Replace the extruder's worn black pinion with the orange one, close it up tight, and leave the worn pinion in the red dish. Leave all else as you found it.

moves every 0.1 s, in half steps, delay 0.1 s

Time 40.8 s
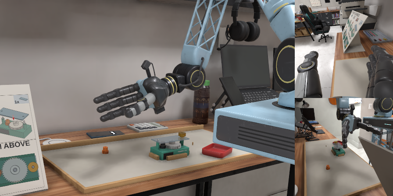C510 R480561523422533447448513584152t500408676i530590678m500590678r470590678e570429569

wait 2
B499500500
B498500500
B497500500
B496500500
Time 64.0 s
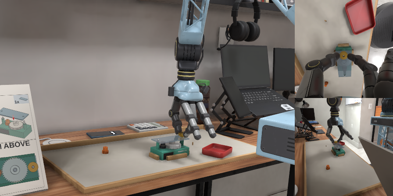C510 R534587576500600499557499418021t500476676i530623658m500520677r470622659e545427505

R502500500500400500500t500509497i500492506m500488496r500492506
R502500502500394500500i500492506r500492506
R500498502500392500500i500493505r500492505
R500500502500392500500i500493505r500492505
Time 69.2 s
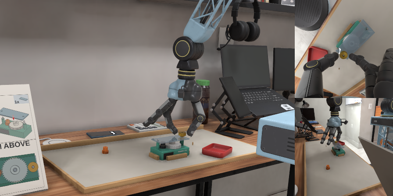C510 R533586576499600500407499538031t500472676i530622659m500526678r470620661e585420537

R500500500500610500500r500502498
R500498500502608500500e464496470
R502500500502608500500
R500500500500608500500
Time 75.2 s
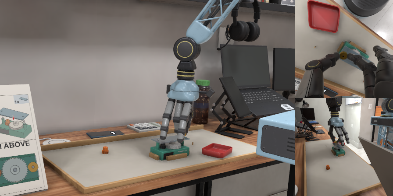C510 R533586576500600499467499406020t500476675i530595676m500520677r470595677e601427552

R502500500500410500500
R502500500500426500500
R500500500500446500500
R500502500500464500500
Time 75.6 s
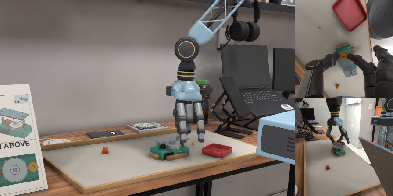C510 R533586576500600500532500405020t500476675i530595676m500520677r470595677e608431558

R500500500500482500500
hold
hold
R502500500500506500500t500507498i500499500m500490497
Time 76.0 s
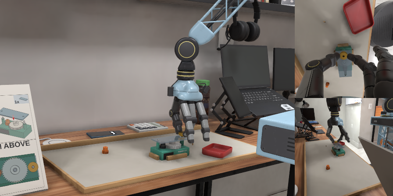C510 R533586576501600500548499412020t500476675i530595676m500520677r470595677e610433559

R500500500500514500500t500503499i500499500m500496499
R500500500500530500500t500499500i500501500m500501500
R500498500500548500500i500501500
R500498500500572500500t500499500
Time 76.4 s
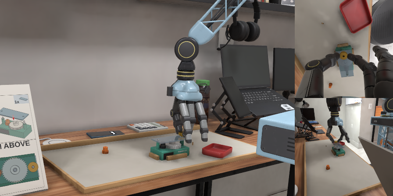C510 R533586576501600500538499407021t500476675i530595676m500521677r470595677e609432558

R500496500500590500500t500499500m500501500
R498496500500600500500t500498500m500502500e466478470
R498498500500602500500t500498500
R500500500500604500500i500508496m500502500r500508496
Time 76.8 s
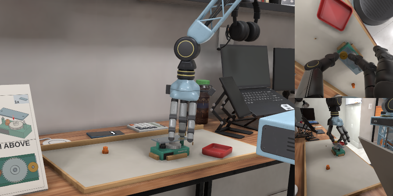C510 R533586576500600499478499403025t500474675i530595676m500522677r470595677e603427552

R500500500502604500500i500517491m500502500r500517491
R500498500500606500500t500499500i500519488m500502500r500521487
R498498502500608500500i500516489m500502500r500518487
R500500502500608500500i500513490
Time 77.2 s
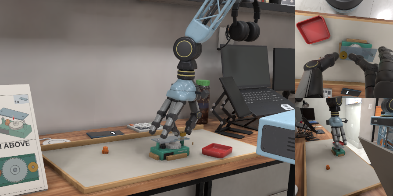C510 R533586576499600499416499446029t500472675i530610668m500525677r470612668e594423545

R500500500500608500500i500509493r500508493
R500500500500608500500i500505496r500508493
R500500502500608500500i500503498
R500498500500608498500r500507494
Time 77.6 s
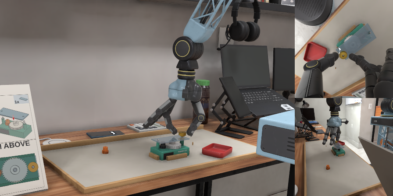C510 R533586576499600500403499523030t500472675i530623658m500526678r470617664e585421538

R502498500500608500500r500506495
R500498500502608500500
R502500502502610500500
R500500500500610500500i500502498
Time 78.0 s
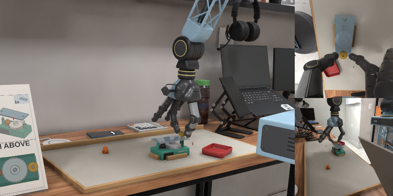C510 R533586576499600500449499586031t500472675i530623658m500526678r470623658e577419530

R502500500500608500500e464502472
R502500500500608500500
R502500498500608500500
R500500498500608500500
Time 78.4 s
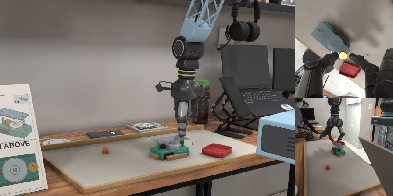C510 R534586576500600501537500593031t500472675i530623659m500526678r470624657e567420522

R500500498500608500500
R500500498500608500500
R500500498500608498500
R500500500500608498500
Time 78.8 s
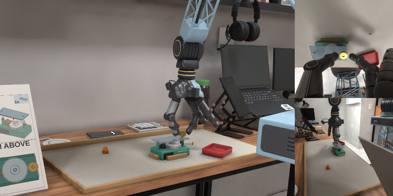C510 R534586576500600500588500547031t500472675i530623659m500526678r470624657e560421517

R500502500500608500500
R500500498502608500500
R500500498502606500500
R498502498500604500500
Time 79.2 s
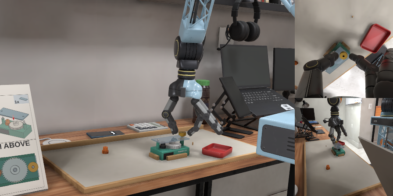C510 R534586576500600500595500469031t500472675i530623659m500526678r470624657e551424509

R500502500500602500500
R500502500500596500500e462522473
R500502498500582500500
R500504500500558500500e467524476
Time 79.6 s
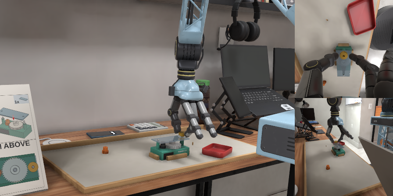C510 R534586575500600500548500412031t500472675i530623659m500526678r470624657e542428502

R500502502500528500500
hold
R502498502500500500500
hold
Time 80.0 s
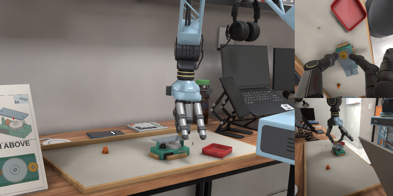C510 R534587575500600500523499403031t500472675i530623659m500526678r470624657e538431499

hold
R500500500500498500500t500502500i500502498m500498500
R502500500500494500500t500504500m500496500
R502500498500490500500
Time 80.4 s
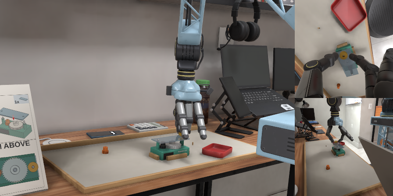C510 R534587575500600499523499403030t500472675i530623659m500526678r470624657e538431499

R502500498500484500500t500504500m500496500
R500500500500474500500t500499500m500496500
R500500500500462500500t500501500m500499500
R500500500500444500500t500505498i500500499m500495498r500498502
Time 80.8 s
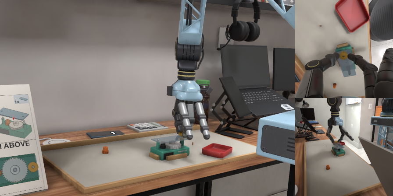C510 R534587575500600500538500408023t500474676i530622660m500521678r470624657e540429501

R502500500500426498500t500509497i500496503m500490496r500494505
R502500500500410498500t500510497i500493506m500488496r500490508
R502500500500400500500i500494505m500488496
R502498502500396500500i500495503r500492506
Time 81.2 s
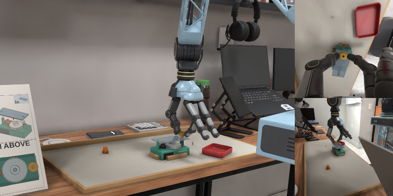C510 R534587575501600500583499444020t500476675i530614666m500520677r470617663e547426506

R502498502500396500500i500496503r500492505
R500498502500394500500i500498501r500492505
R500498502500392500500i500501499r500492505
R500500502500392500500r500492505
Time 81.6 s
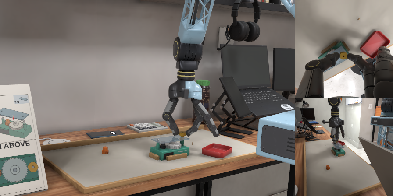C510 R534587576501600501598499518020t500476675i530608670m500520677r470608670e556422513

R500500502500392500500i500496502r500492505
R500498502498390500500
R500500500498390500500i500494503r500497501
R498500500500392500500i500494503r500499500
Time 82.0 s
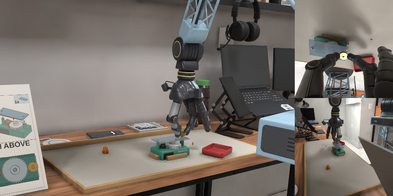C510 R534587576501600501563499578020t500476675i530605671m500520677r470600675e562421519

R498498500500392500500
R498500500500390500500i500495502r500497501
R500500500498390500500
R500500500498390500500i500496502r500497501
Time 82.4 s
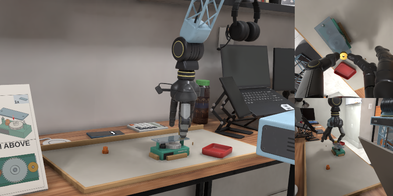C510 R533587576500600501477499597020t500476675i530598675m500520677r470597675e573420527

R498500500500390500500
R498500498500392500500
R500500498498392500500
R500500498498390500500e548508542
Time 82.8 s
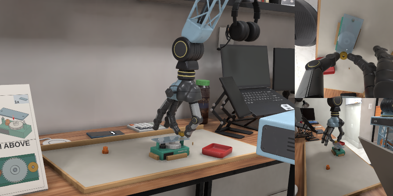C510 R533587576499600501419499559020t500476675i530595676m500520677r470595676e579420532

R500500498500390500500
R500500498500392500500
R500500498500392500500
R502500498498392500500
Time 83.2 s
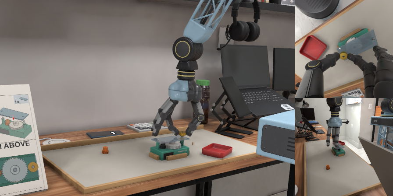C510 R533586576499600500404499473020t500476675i530595676m500520677r470595676e590422542

R502500498498394500500
R502500498500396500500
R502500498500396500500
R502500498500396500500
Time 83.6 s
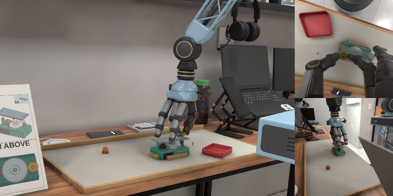C510 R533586576499600499443499418020t500476675i530595676m500520677r470595676e597425548

R502502500500396500500e546526540
R502502500500404500500
R502502500500418500500
R502500500500438500500
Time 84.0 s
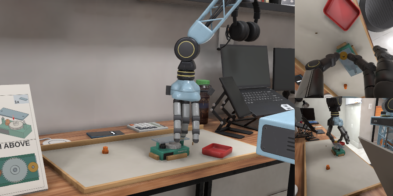C510 R533586575500600500514499401020t500476675i530595676m500520677r470595676e606429555

R502500500500458500500
R502502500500476500500
hold
hold
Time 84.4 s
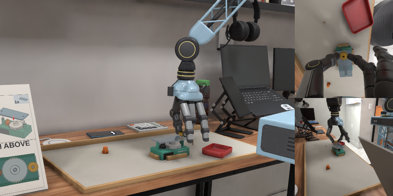C510 R533586576500600500548500412020t500476675i530595676m500520677r470595676e610432559

R500500500500506500500t500507498m500491497
R500500500500514500500t500502499m500497499
R500500500500532500500t500499500m500501500
R500498500500550500500
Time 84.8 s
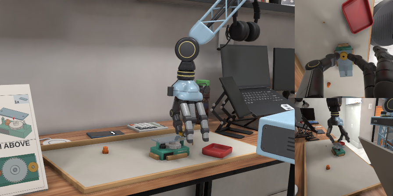C510 R533586576500600500544500410020t500476675i530595676m500520677r470595676e609432558

R500496498500574500500t500499500m500501500
R500496498500594500500t500499500
R498498500500602500500t500497500m500502500
R498498500500604500500
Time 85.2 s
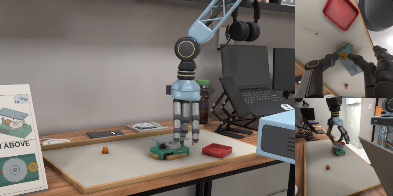C510 R533586575500600499494499400024t500474676i530595676m500522677r470595676e603427553

R498498502500604500500
R500498500500604500500i500513493m500502500r500514493
R500500500500606500500i500518490m500503500r500517491
R500500500500608500500i500522486r500517490
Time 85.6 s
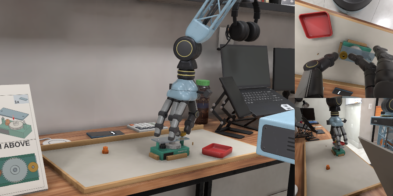C510 R533586576499600499427499432029t500471676i530598675m500524677r470598675e595423545

R500500502500608500500i500515489r500516489
R500498502500608500500i500511491r500513490
R500500500500610500500i500507494r500509493
R500500500500610500500
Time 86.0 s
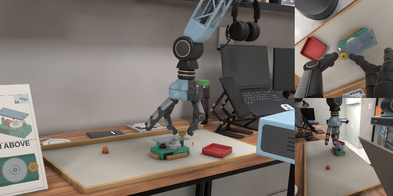C510 R533586576499600500400499506031t500471676i530620661m500526677r470621661e586421538

R500500500500608500500r500503497
R500498502500608500500i500501499e464496468
R502500500500608498500
R502500500500608498500
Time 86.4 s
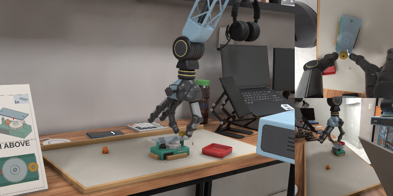C510 R533586576499600500443499582031t500471676i530624657m500526677r470624657e576419529

R500500500502608500500
R500500500502610500500
R502500498500610500500
R502500498500608500500
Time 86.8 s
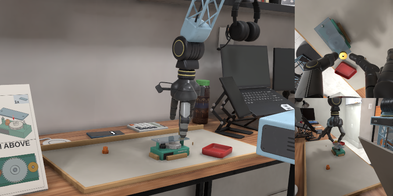C510 R534586576500600501521499598031t500471676i530624657m500526677r470625657e567420522

R502500500500608500500
R500500500500608500500
R500500500500608500500
R500500498500608498500e459510467
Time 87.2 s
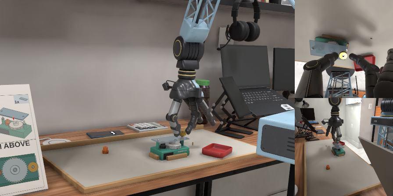C510 R534586576500600500585500553031t500471676i530624657m500526677r470625657e559421515

R500500498500608498500
R500500498500608500500
R500500498502608500500
R500500498500606500500
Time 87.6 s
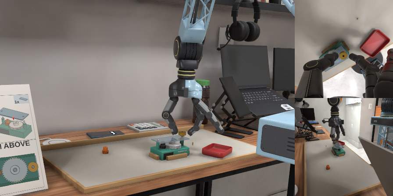C510 R534586576500600500599500485031t500471676i530624657m500526677r470625657e552423510

R498502500500604500500
R500502500500604500500
R500504500500594498500
R500504498500580498500
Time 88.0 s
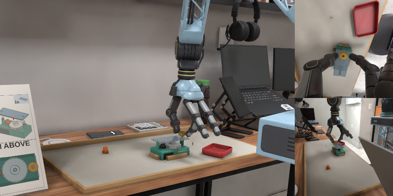C510 R534586575500600499560500420031t500471676i530624657m500526677r470625657e543428503

R498502500500556500500e466522474
R500500500500526500500
hold
hold
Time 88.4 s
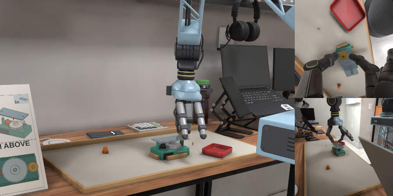C510 R534587575501600499521499402031t500471676i530624657m500526677r470625657e536432498

hold
R500500500500496500500t500503500m500498500
R500500500500494502500t500504500m500496500
R500500500500490502500t500504500
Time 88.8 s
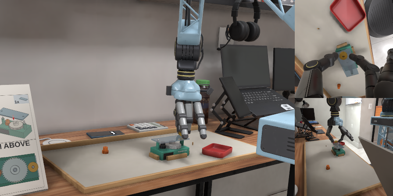C510 R534587575501600499522499402030t500472676i530624657m500526677r470625657e536432498

R500500500500484500500t500504500m500496500
R500500500500474500500t500499500m500496500
R502500500500462500500t500501500m500500501
R502498500500444500500t500504499i500498502m500496499r500497502
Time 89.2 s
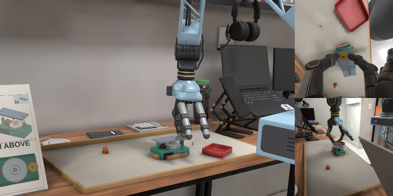C510 R534587575500600499534499406023t500475676i530624657m500521678r470625657e538431499

R500500500500426500500t500508497i500493506m500490496r500493506
R500500500500410500500t500510497i500493506m500487495r500493506
R502498500500402500500i500492506r500492506
R502498500500396500500t500510497i500492506r500492506
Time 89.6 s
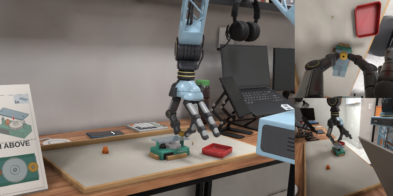C510 R534587575500600499576499435021t500476675i530619661m500520677r470619661e544427504

R500498500500396500500i500492506m500488496r500492506
R500498502500394500500i500492505r500492505
R500498502500392500500i500492505r500492505
R502500502500390500500i500492505r500492505
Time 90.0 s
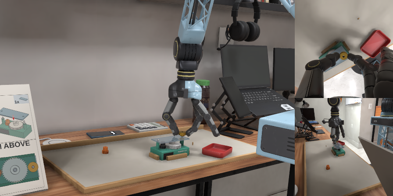C510 R534587576501600500600499506020t500476675i530610668m500520677r470610668e553423511

R502500500500390500500i500492505r500492505
R500498502500392500500i500492504r500492504
R500498502500392500500
R500500502500390500500
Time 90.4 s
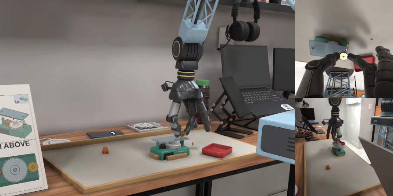C510 R534587576501600501564499577020t500476675i530600674m500520677r470600674e561421518

R500500502498390500500i500497501r500497501
R500498500498390500500
R498500500500390500500
R498500500500390500500
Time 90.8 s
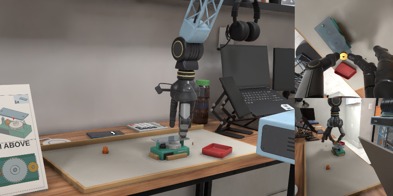C510 R533587576500600501478499598020t500476675i530595676m500520677r470595676e571420526

R498500500498392500500
R500500500498392500500
R500500498498390500500
R500500498500390500500
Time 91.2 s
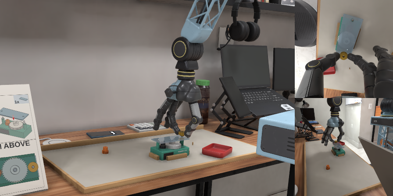C510 R533587576500600501420499560020t500476675i530595676m500520677r470595676e578420532

R500500498500390500500
R500500498500390500500
R500500498498390500500
R500500498498392500500e550516542
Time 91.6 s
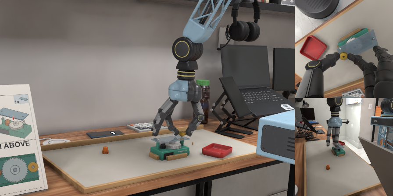C510 R533586576499600500404500473020t500476675i530595676m500520677r470595676e589422541

R500500498498392500500
R500500498500392500500
R500500498500394500500
R502500498500396500500
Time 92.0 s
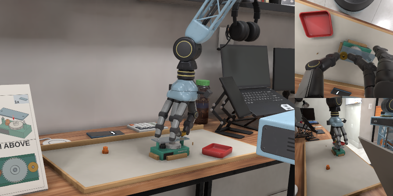C510 R533586576500600499444499417020t500476675i530595676m500520677r470595676e596424547

R502502500500396500500
R502500500500404500500
R502500500498420500500
R502502500498440500500
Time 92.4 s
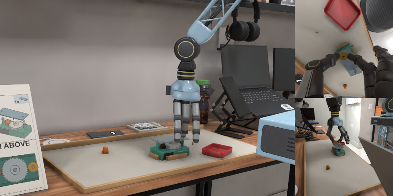C510 R533586576500600500515500401020t500476676i530595676m500520677r470595676e604428554

R500500500500460500500
R500500498500478500500
R500500498500492500500
R502500500
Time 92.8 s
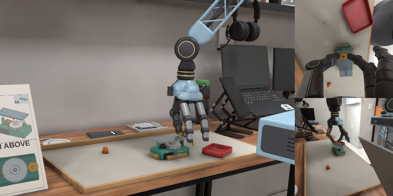C510 R533586575500600499547499412020t500476676i530595676m500520677r470595676e608431557

hold
Rt500509497
R500500500500504500500t500504499m500494498
R500500498500508500500t500499500m500500501
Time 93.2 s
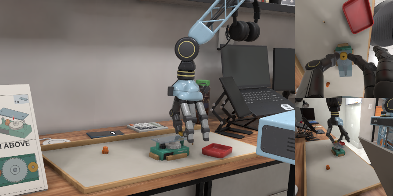C510 R533586576500600499547499412020t500476676i530595676m500520677r470595676e608431557

R500500498500522500500m500501500
R500500500500540500500
R500498500500564500500t500499500m500501500
R500496500500588500500m500502500
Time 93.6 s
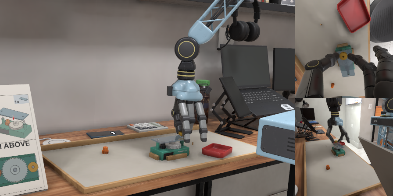C510 R533586575500600499527499404023t500474676i530595676m500521678r470595676e605429554

R498496500500602500500t500497500m500503500
R498498500500604500500e462480469
R498498500500604500500i500504498m500502500r500504498
R500498500500604500500i500515492m500502500r500515492
